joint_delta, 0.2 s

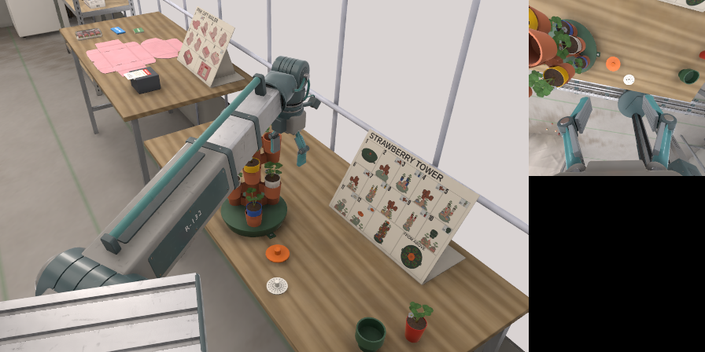R joints 40 101 87 87 1 -101 14, 526 -402 1074, 1 1 -100, -82 -58 -1, 78. Torso joints 694. Base. Camera -430 -174 1729, 79 -14 -59, -18 -98 -2

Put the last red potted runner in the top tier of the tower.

R558469492492495530466500 B500500500
